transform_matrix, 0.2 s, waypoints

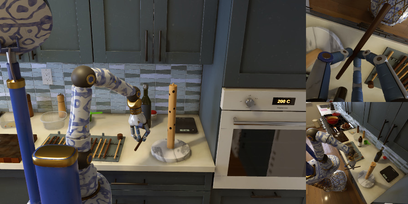R 348 -230 147, -2 -14 -99, 20 97 -14, 7, tips 0 -19 147, 5 5 146, -7 5 146. Base. Camera -969 -372 906, 92 5 -38, 6 -100 1
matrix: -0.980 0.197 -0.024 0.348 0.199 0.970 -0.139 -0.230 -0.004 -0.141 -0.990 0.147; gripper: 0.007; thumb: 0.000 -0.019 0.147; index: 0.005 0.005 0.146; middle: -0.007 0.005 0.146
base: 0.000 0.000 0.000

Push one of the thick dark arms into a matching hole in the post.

matrix: -0.968 0.246 -0.039 0.318 0.249 0.952 -0.179 -0.286 -0.007 -0.184 -0.983 0.162; gripper: 0.000; thumb: 0.000 -0.012 0.144; index: -0.001 -0.001 0.142; middle: -0.002 0.002 0.142
